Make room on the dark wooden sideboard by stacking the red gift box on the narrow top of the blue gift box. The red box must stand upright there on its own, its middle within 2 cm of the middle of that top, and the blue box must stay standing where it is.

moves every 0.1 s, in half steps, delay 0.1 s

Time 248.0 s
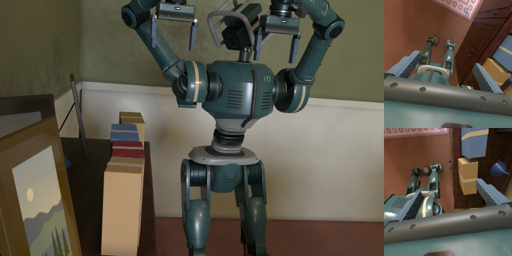C514 R483514541500600501404500471110e445488599 L561516538500600500405500470110e614483586

hold
R497504492499500499500e493506490
R493512479496502499500e478518476
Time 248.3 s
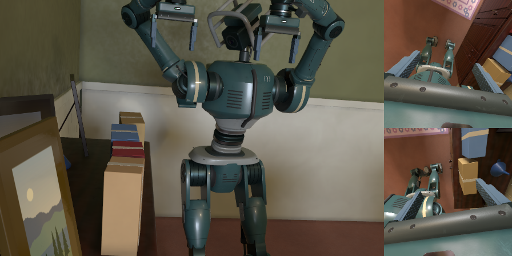C514 R483514540500600500404500471110e445488598 L561516538500600500405500470110e614483586

R487526456493502499500e465532452
R479538435491502497500e465536444
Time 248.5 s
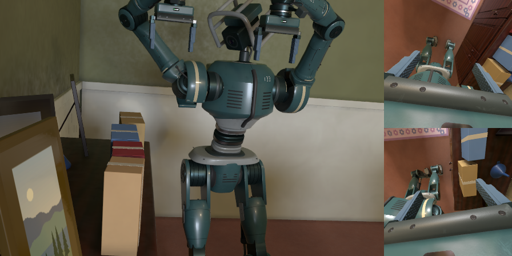C514 R482517536500600498404500472110e441491594 L561516538500600500405500470110e614483586

R474546418491502497500e474532449
R472552411489504497500e484524456
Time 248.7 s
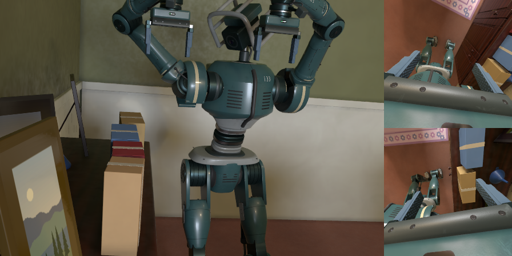C514 R479522528502600495404500472110e438495588 L561516538500600500405500470110e614483586

R472554408489504497500
R471554407489504497500
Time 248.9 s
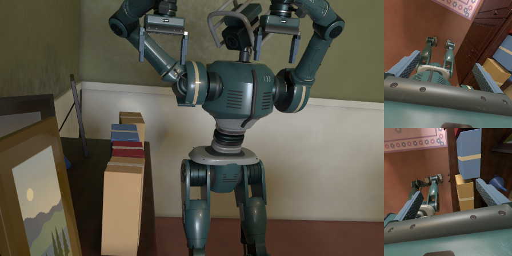C514 R476528518503600491404500474110e437497584 L561516538500600500405500470110e614483586

R471556407489504497500
R472558408489502497500
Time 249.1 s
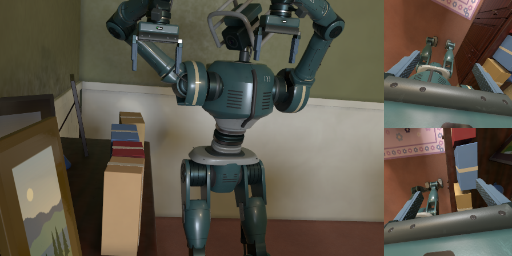C514 R473534508503599487403500475110e436499579 L561516538500600500405500470110e614483586

R473558410489502497500
R473562410489504497500
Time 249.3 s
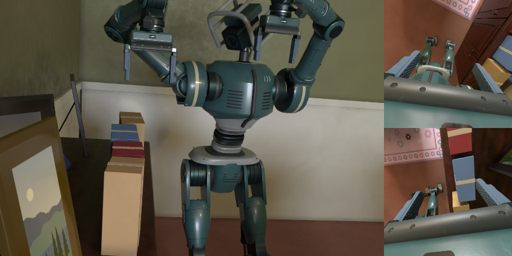C514 R470540499504599484403500476110e436502574 L561516538500600500405500470110e614483586

R475564414487504499500
R476568415487504499500
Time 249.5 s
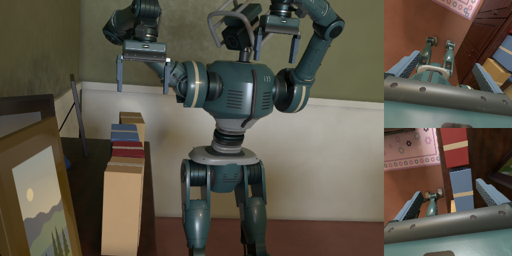C514 R468545492505598481403500477110e436503572 L561516538500600500405500470110e614483586

R482570421489502497500
R485572429489502497500
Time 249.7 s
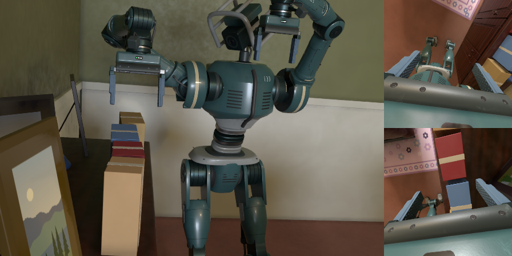C514 R466553483505597477402500478110e436505567 L561516538500600500405500470110e614483586

R492560448489502497500
R498544467490502499500
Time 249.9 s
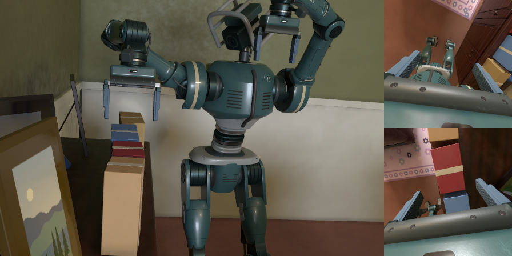C514 R464560476506596473402500479110e436508563 L561516538500600500405500470110e614483586

R501524484493502499500
R501510496
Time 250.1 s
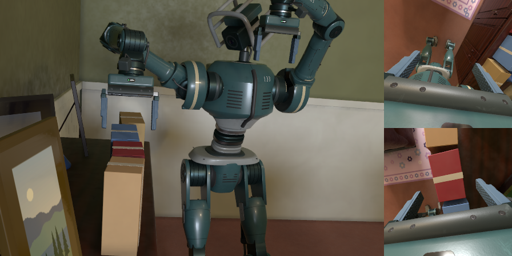C514 R464564474506595470402500480110e436510561 L561516538500600500405500470110e614483586

hold
hold
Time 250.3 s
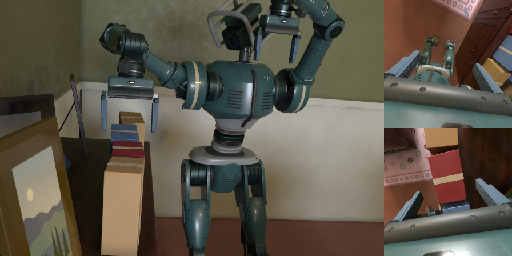C514 R464565473506595470402500480110e436510561 L561516538500600500405500470110e614483586

R499510496500500500495
R500522492
R500540486
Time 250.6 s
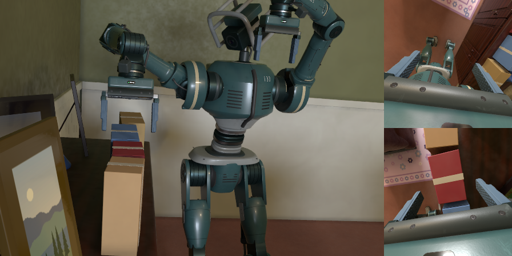C514 R464567473506595470402500480105e436511560 L561516538500600500405500470110e614483586

R501552482
R503560480
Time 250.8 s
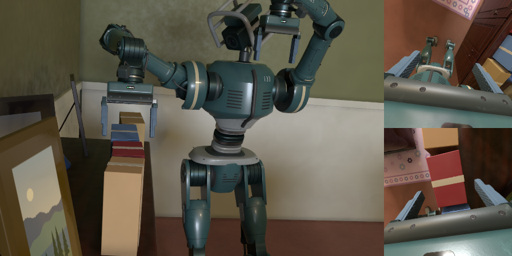C514 R464571471506595470402500480105e437512558 L561516538500600500405500470110e614483586

R505560480500500500490
R505554483
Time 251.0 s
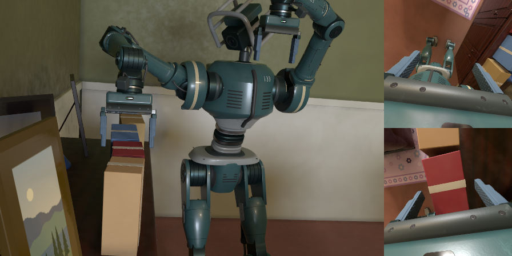C514 R464576470506595470402500480105e437513557 L561516538500600500405500470110e614483586

R503544486500500500484
R501534490
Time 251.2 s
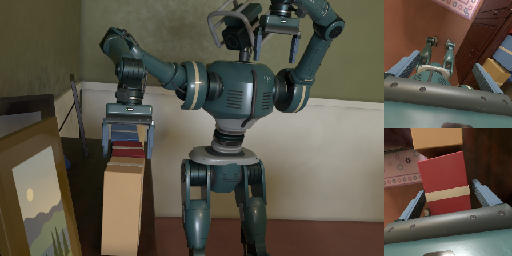C514 R465582468506595470402500480095e438514554 L561516538500600500405500470110e614483586

R501524493
R501512496
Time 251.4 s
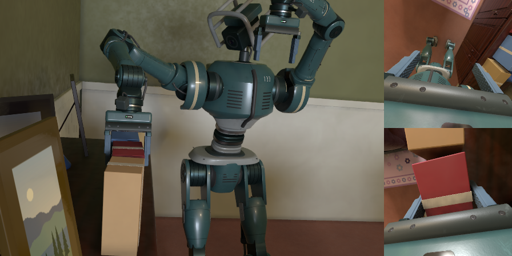C514 R465586467506595470402500480080e439515552 L561516538500600500405500470110e614483586

hold
hold
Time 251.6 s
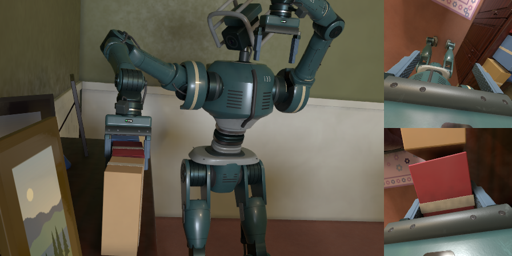C514 R465588466506595470402500480080e439516552 L561516538500600500405500470110e614483586

hold
R500500500500500500495
hold
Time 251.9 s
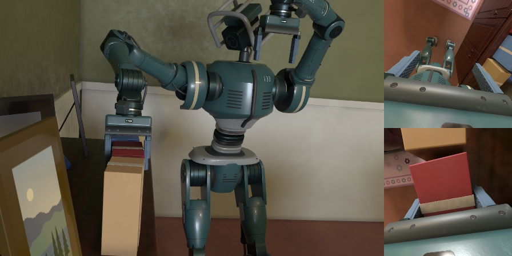C514 R465588466506595470402500480080e439516552 L561516538500600500405500470110e614483586

hold
R500500500500500500495
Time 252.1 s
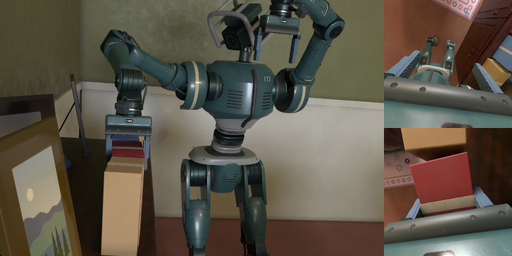C514 R465588466506595470402500480075e439516552 L561516538500600500405500470110e614483586

hold
R500500500500500500495
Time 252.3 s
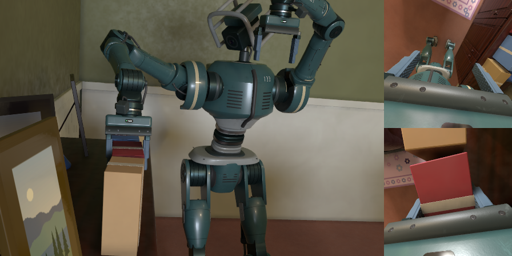C514 R465588466506595470402500480074e439516552 L561516538500600500405500470110e614483586

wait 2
R500490500
R500476500
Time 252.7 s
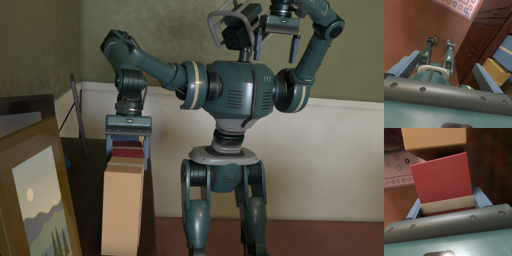C514 R465588466506595470402500480074e439516552 L561516538500600500405500470110e614483586

R500454500
R500434500
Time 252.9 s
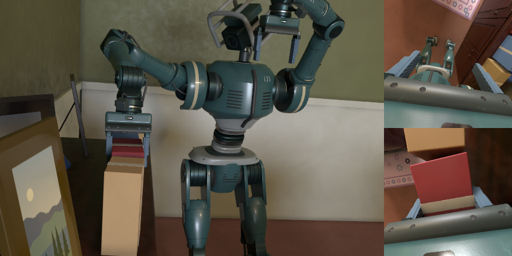C514 R465583466506595470402500480074e439514553 L561516538500600500405500470110e614483586

R500414500
R500404500
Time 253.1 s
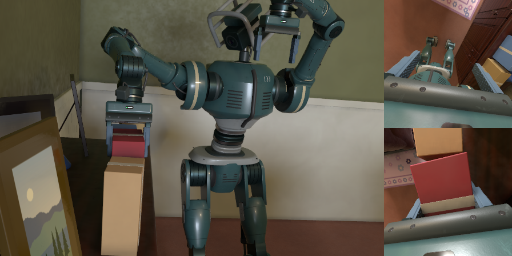C514 R465575466506595470402500480074e440512554 L561516538500600500405500470110e614483586

R501400501
R501400501
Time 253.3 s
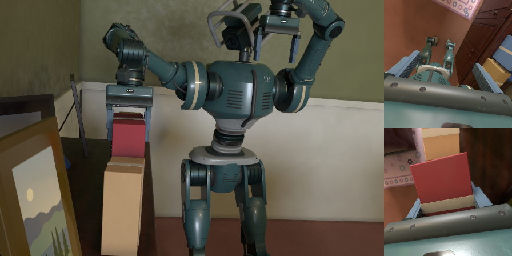C514 R465567466506595470402500480074e440510554 L561516538500600500405500470110e614483586

R500400500e508492497
R500402500e501510487
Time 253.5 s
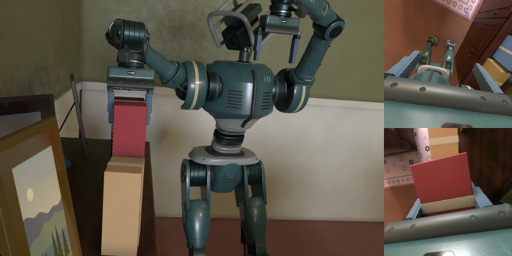C514 R465553466506595470402500480074e442507555 L561516538500600500405500470110e614483586

R500408500e501518479
R500420500e505520474
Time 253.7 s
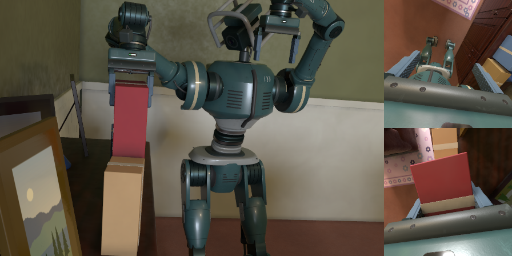C514 R465543466506595470402500480074e442509553 L561516538501600500404500470110e614482586

R500440500e507522476
R500460500e505518480
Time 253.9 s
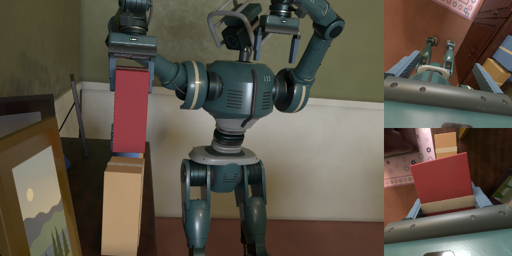C514 R465538466506595470402500480074e443510551 L561516538500600500405500470110e614482586

R500480500e503510489
hold
